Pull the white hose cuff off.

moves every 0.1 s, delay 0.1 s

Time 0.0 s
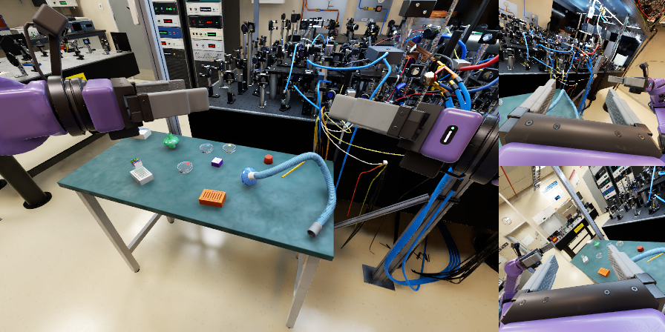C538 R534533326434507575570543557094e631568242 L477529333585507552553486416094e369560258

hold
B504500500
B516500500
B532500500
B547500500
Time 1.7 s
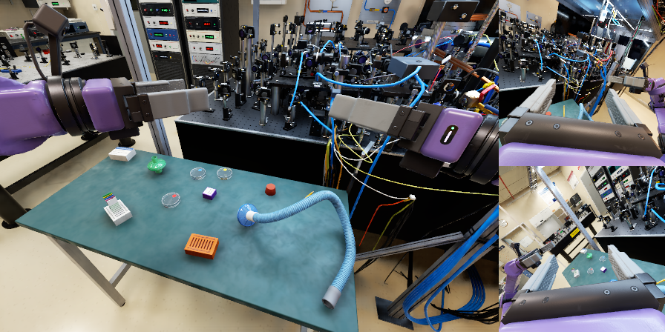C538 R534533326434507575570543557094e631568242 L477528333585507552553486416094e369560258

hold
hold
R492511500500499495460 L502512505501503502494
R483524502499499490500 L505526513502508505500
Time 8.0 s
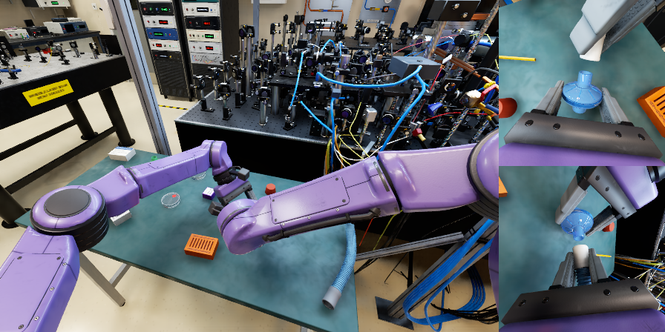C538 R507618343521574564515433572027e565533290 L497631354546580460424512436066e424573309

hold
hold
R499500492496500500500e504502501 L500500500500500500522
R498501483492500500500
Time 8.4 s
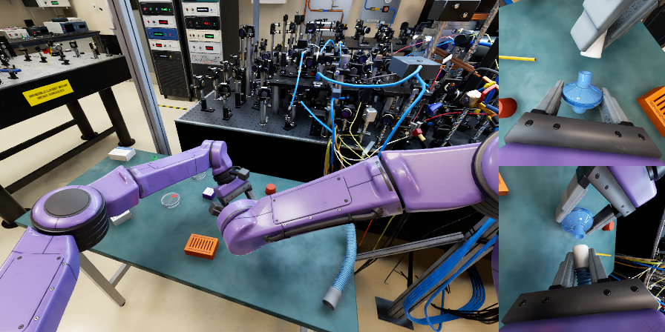C538 R507618342521574564515433573027e565533290 L497631354546580460424512436068e424573309

R497504473487500500500
R496506467484500500500
R495510465481501500500 L500499500
R495512465479501500500 L498497501
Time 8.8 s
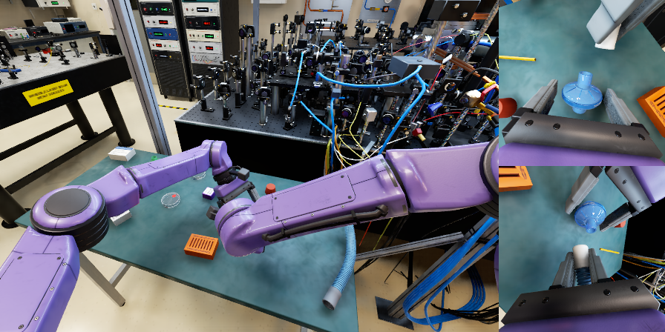C538 R506619334521583552515445582027e566533290 L497631354546580460424512436088e424573309

R495516468477501500500 L493488506
R496519472477501500500e503517512 L486476512
R497522477477500500500 L478462519
R498524481478500500500 L473452524
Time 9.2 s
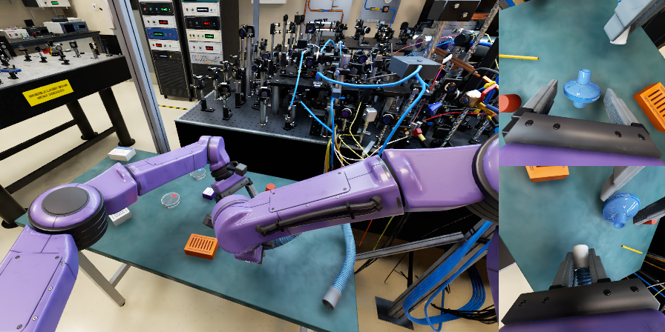C538 R505625324522593530516466593027e567537293 L494625357546580460424512436088e424571308

R499522487481500500500 L473452524
R499518492486501500500 L477458520
R500511496491501500500 L485472513
hold
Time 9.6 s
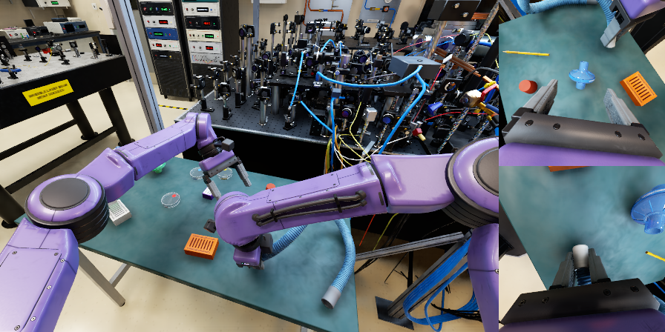C538 R504631321522597514517483597027e567543297 L486611363546580460424512436088e428566308

R500502499 L498494502
hold
hold
hold
R500500500500500500540
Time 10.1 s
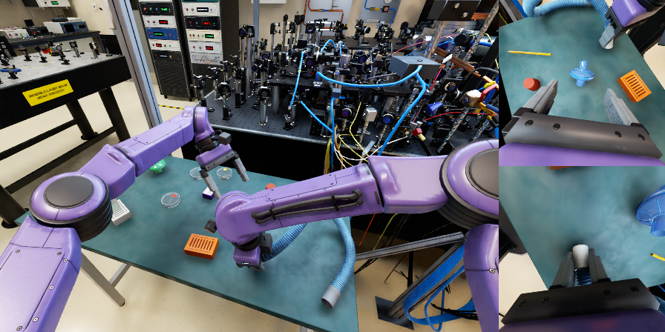C538 R504631321522597512517484597027e567543297 L486610364546580460424512436088e429566308

R500500500500500500540
R500500500500500500540
R500500500500500500525
hold
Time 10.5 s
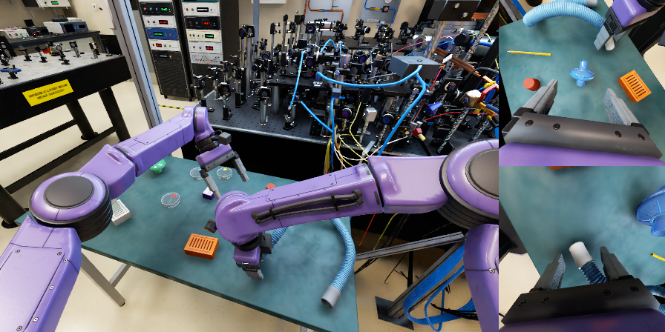C538 R504631321522597512517484597080e567543297 L486610364546580460424512436088e429566308

hold
hold
R500498500
R500495500
R499486499
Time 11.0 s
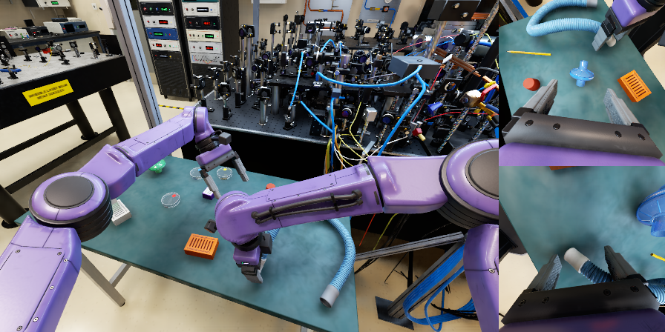C538 R504631321522597512517484597082e567543297 L486610364545580460424512436088e429566308

R498475498502500500500
R495460497508500500500
R493448496516499500500
R490439492522499500500e497459469
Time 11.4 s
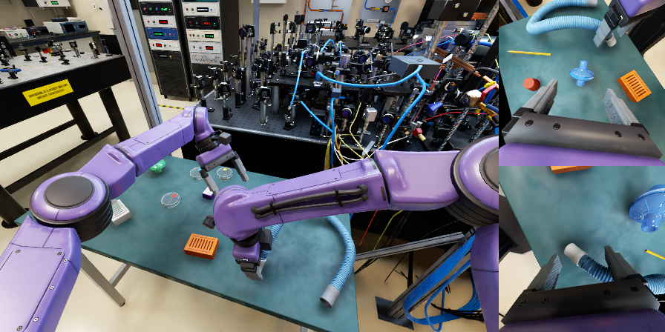C538 R503623320522596516517481597082e567537293 L486610364546580460424512436088e429566308

R488437487524499500500
R487443483523500500500
R488453481520500500500
R491469485514500500500
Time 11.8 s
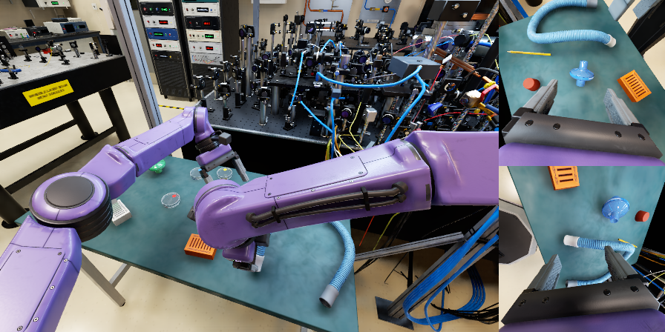C538 R500605317521590539516457589082e565525282 L486610364545580460424512436088e429566308

hold
hold
hold
hold
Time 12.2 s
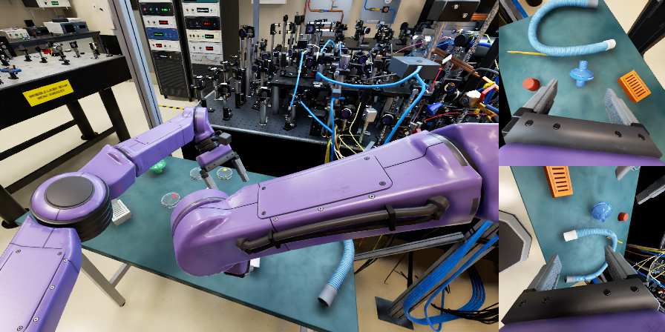C538 R498599314521586547516449585082e564521278 L486610364545580460424512436088e429566308

hold
hold
hold
hold
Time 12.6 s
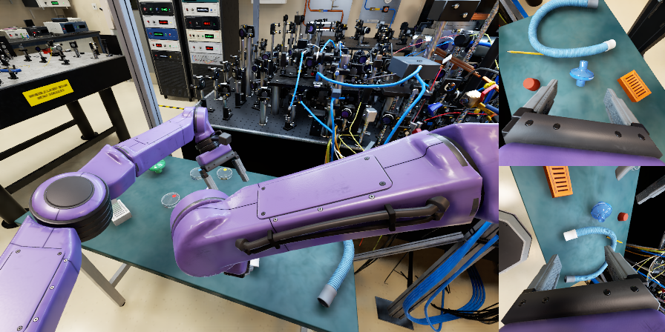C538 R498599314521586547516449585082e564521278 L486610364546580460424512436088e429566308

hold
hold
hold
hold
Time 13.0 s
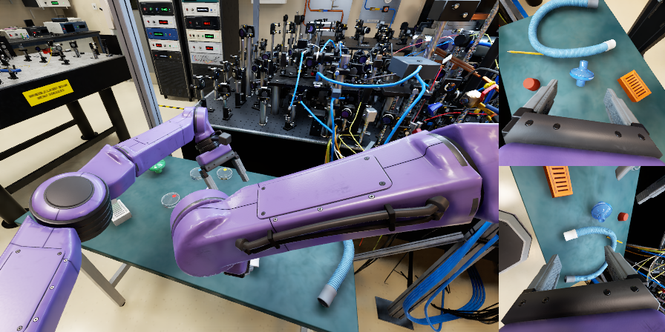C538 R498599314521586547516449585082e564521278 L486610364546580460424512436088e429566308

hold
hold
hold
hold
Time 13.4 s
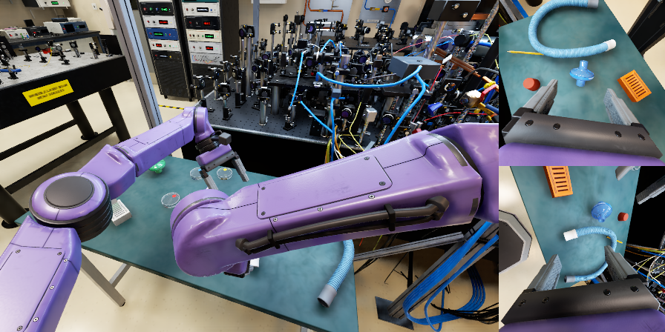C538 R498599314521586547516449585082e564521278 L486610364546580460424512436088e429566308

done
